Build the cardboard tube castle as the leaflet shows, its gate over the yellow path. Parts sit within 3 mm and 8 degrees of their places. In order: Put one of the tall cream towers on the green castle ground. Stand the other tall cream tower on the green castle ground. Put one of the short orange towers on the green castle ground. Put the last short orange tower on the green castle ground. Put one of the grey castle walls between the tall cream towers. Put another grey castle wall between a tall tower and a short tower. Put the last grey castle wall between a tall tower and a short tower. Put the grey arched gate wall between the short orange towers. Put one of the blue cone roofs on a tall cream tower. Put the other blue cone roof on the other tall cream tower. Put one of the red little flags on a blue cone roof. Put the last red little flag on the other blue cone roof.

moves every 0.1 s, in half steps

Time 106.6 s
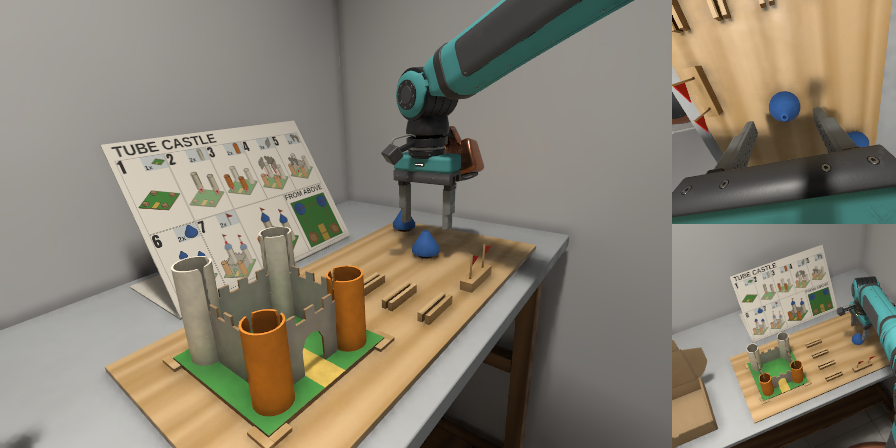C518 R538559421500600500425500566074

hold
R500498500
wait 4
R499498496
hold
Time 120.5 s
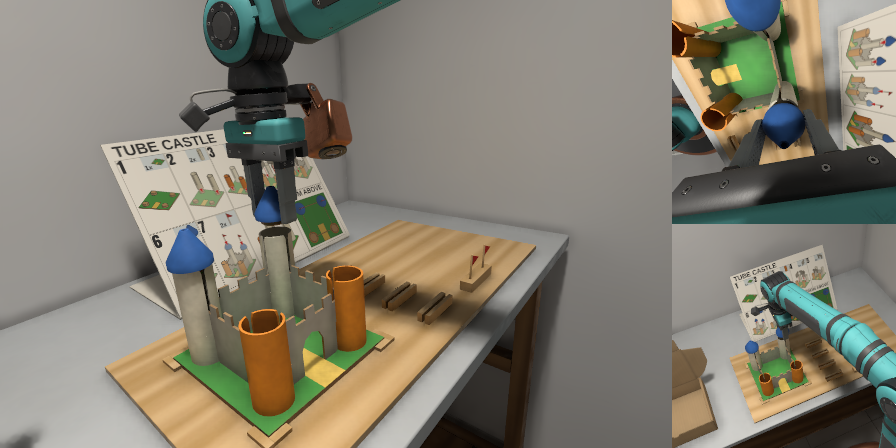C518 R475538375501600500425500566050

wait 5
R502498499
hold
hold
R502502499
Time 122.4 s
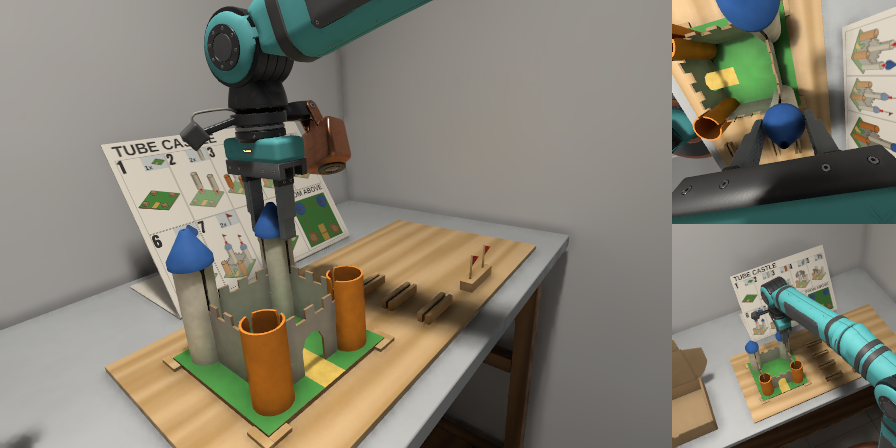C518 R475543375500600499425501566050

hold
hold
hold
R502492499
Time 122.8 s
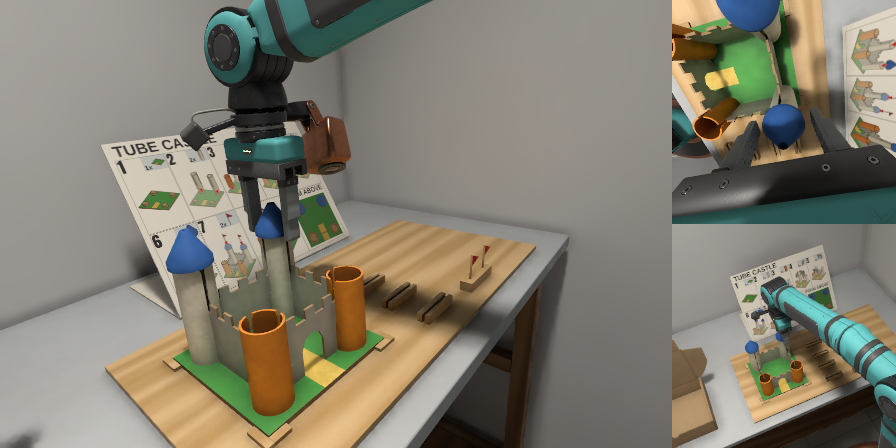C518 R475543375500600499425501566066

R502484499
R502466499
R502444499
R502428499
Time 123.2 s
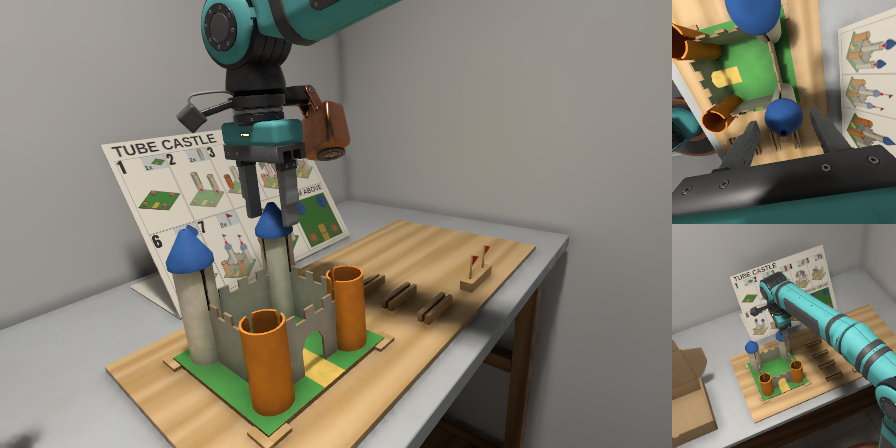C518 R475536375500600499425501566066

R504424499
R518438502501500502460
R543458505500500500460
R580480513500500500461
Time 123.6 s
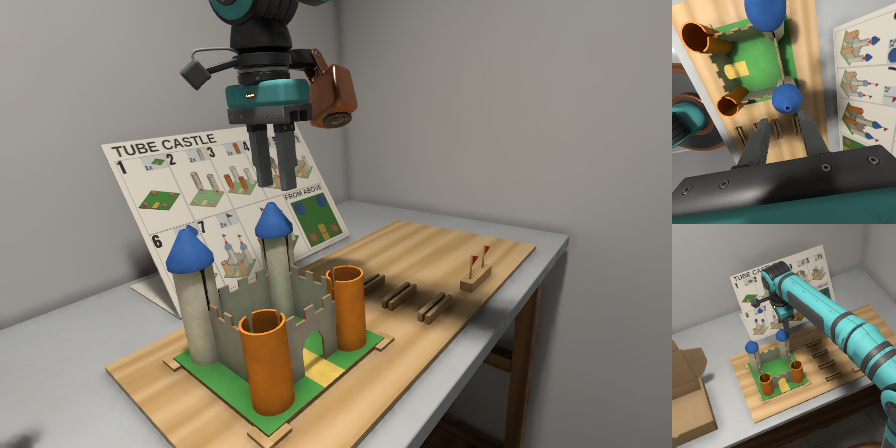C518 R478527375500600500425500566037

R612500520
R638522525
R648544525
R651564526
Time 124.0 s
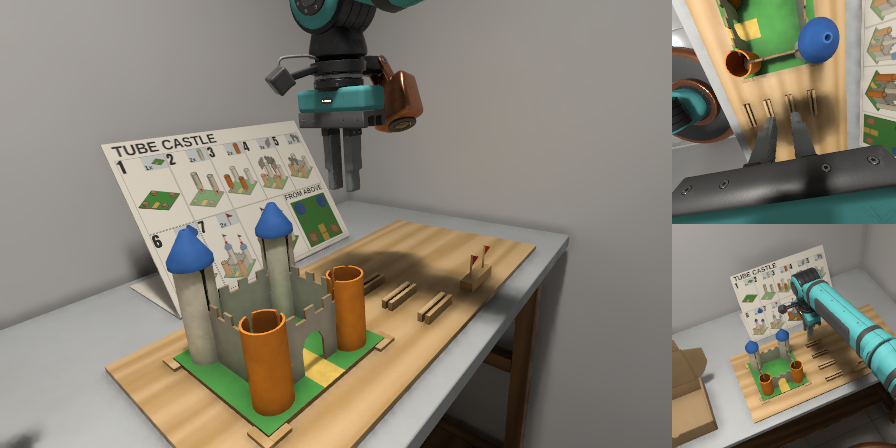C518 R504531380499600499425500566020

R653576526
R653580526
R653582526
R644580525
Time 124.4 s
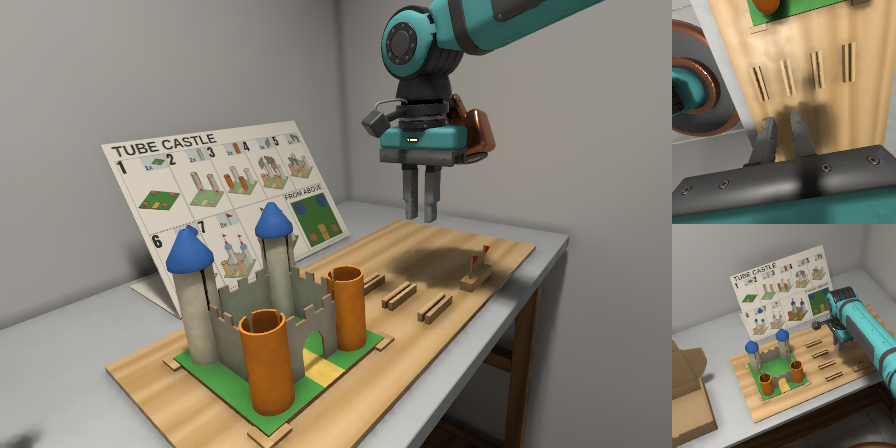C518 R531546384499600499425500566020

R631576523
R603564517
R568544511
R536524506
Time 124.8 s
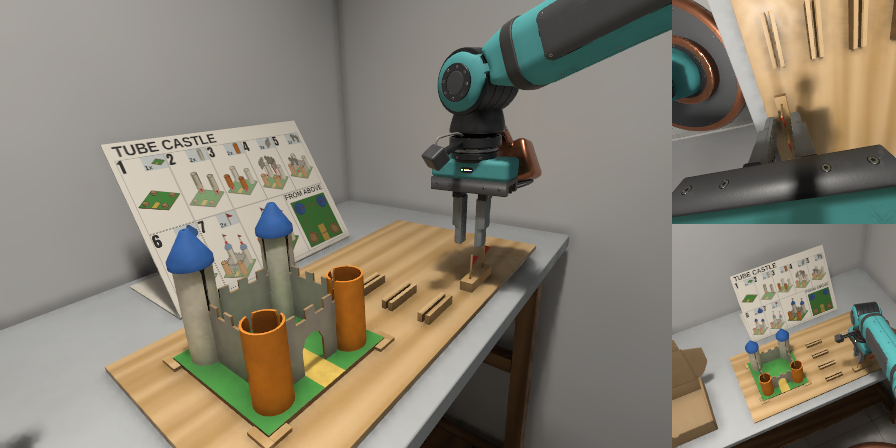C518 R547556387499600499425500566020

hold
R504502500502498499500
hold
hold
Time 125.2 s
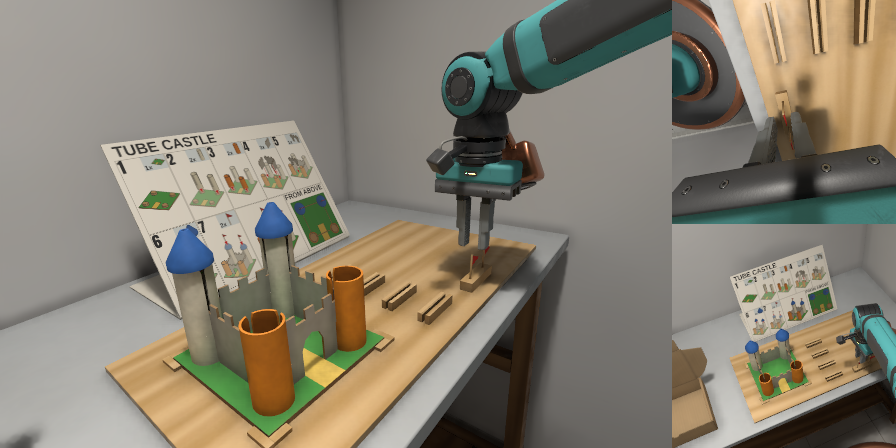C518 R549558388500600500424500565020

hold
R502502499
R502508499
R501522497
R499530498
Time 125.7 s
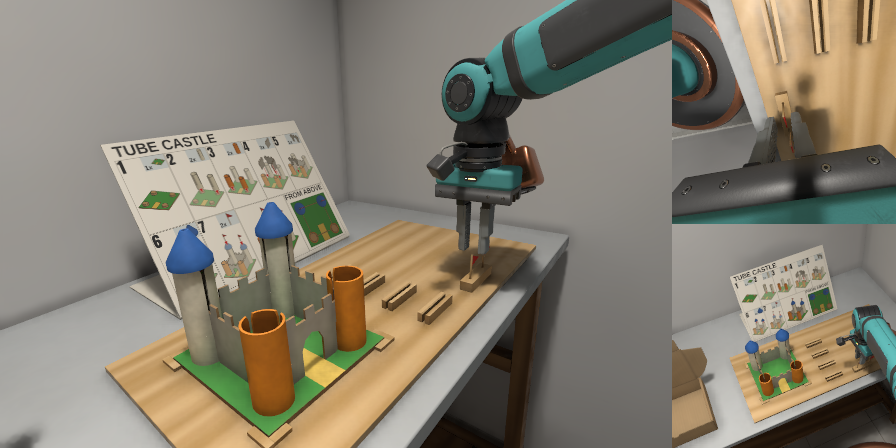C518 R549560388500600500424500565020

R499534498
R502530499
R502520499
R502510499500500500480
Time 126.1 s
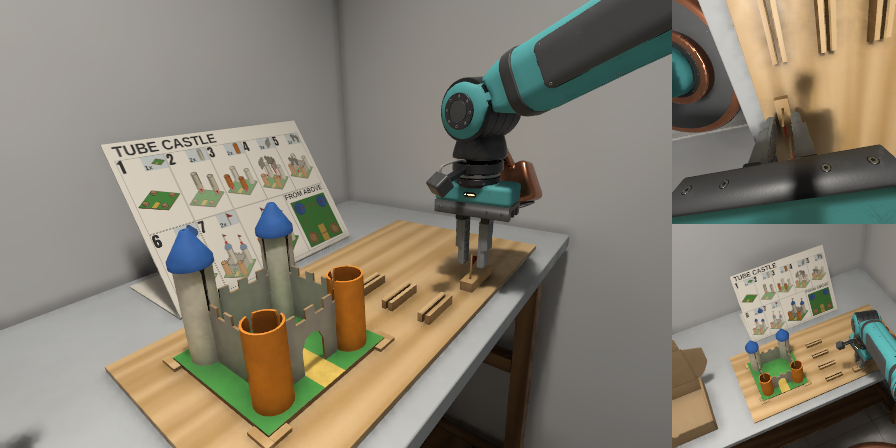C518 R549566388500600500424500565020

hold
hold
hold
hold
R501492497
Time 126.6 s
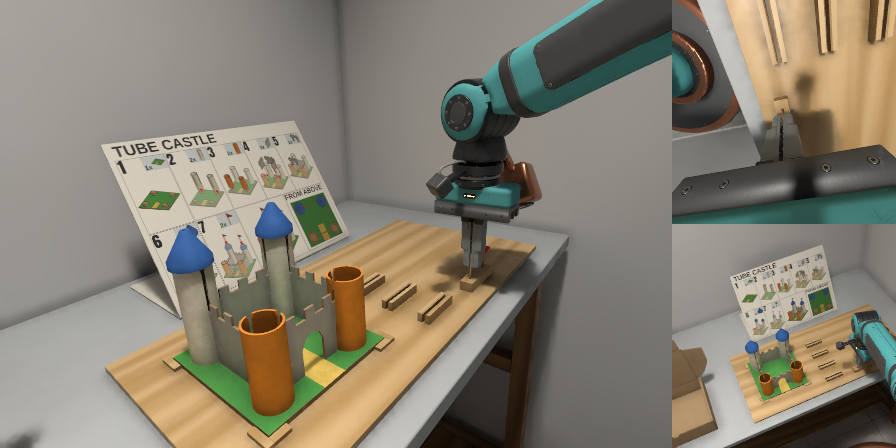C518 R549566388500600500424500565002

R501482497
R502464499
R497448499
R485438493
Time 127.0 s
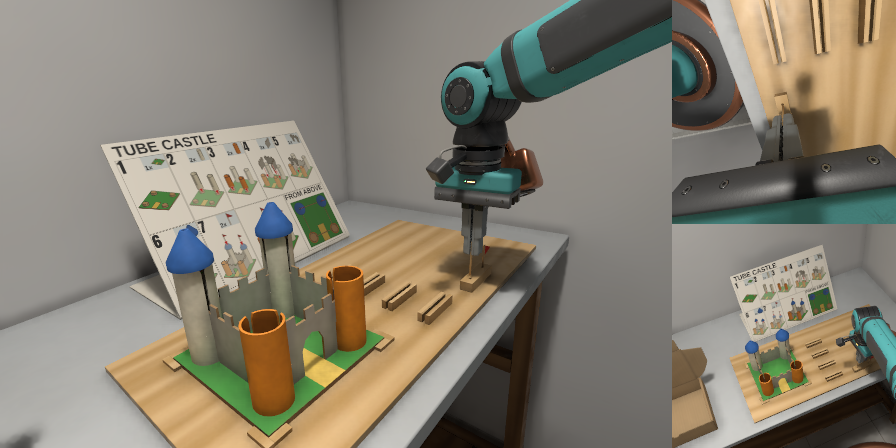C518 R549561388500600500424500565002

R464436484
R427434470
R395434459
R371434448
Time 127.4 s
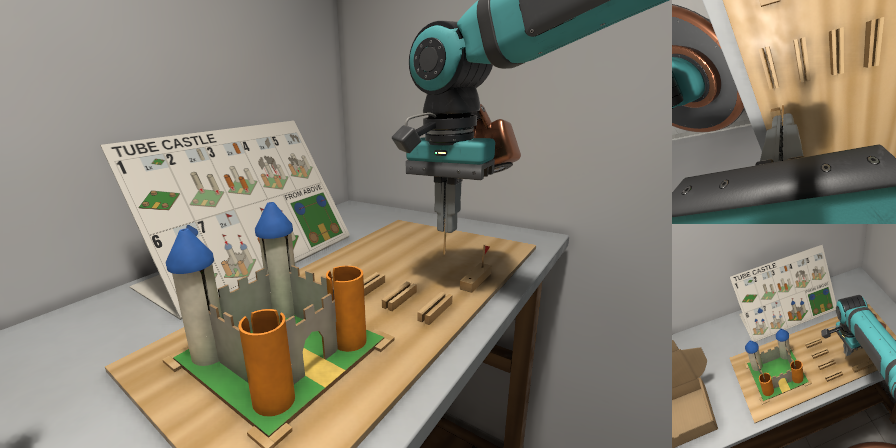C518 R534547382501600501424500565002

R362436445
R359436444
R357434443498502501500
R357434443
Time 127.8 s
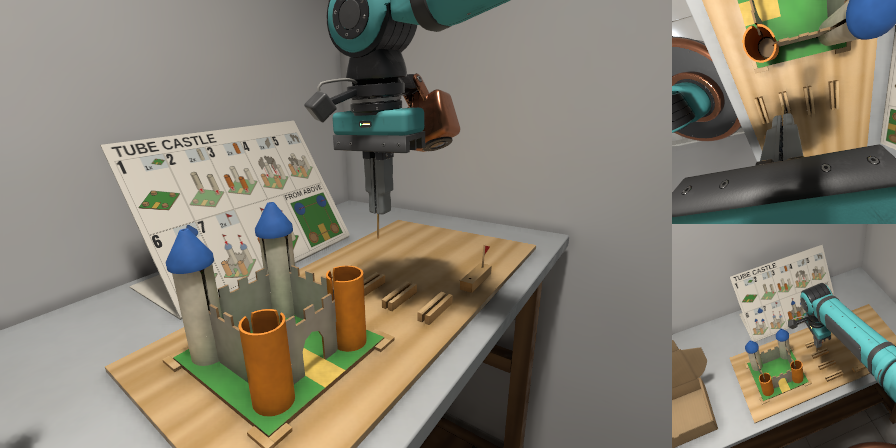C518 R509536373501600501425500566002

R357434443
R357436443499500503500
R357436443
R357440445
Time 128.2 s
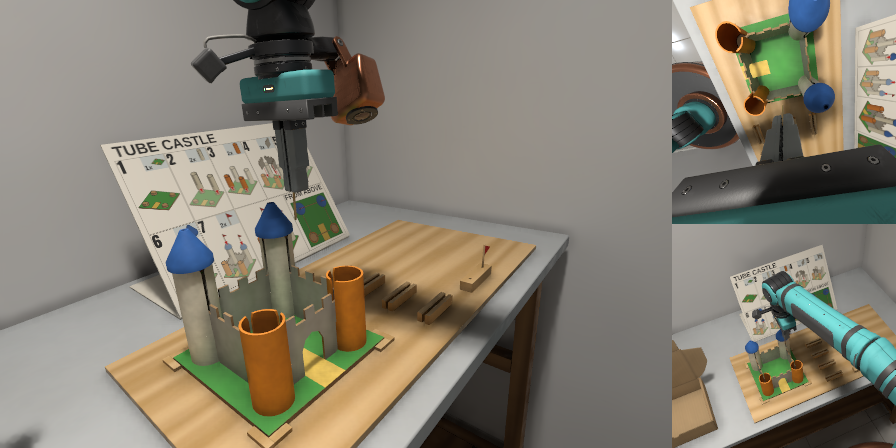C518 R482524363501600501425500566002

R360448446
R369464449
R387482455
R422502470
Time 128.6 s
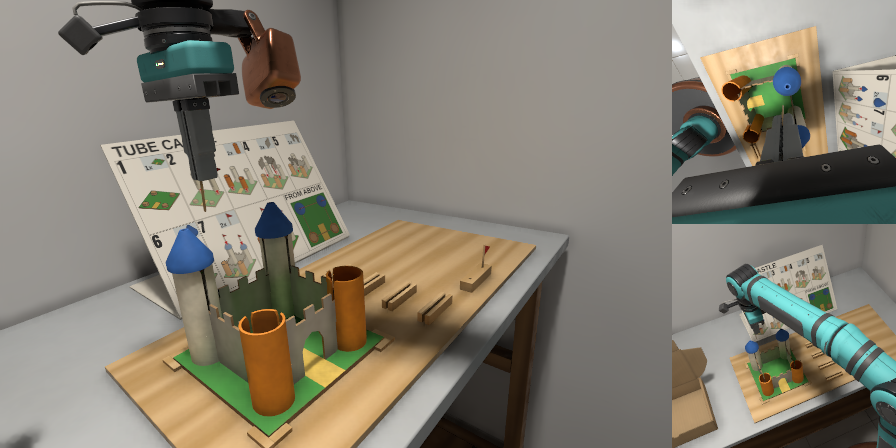C518 R459518354501600500425500566002

R455514483
R483514494
hold
hold
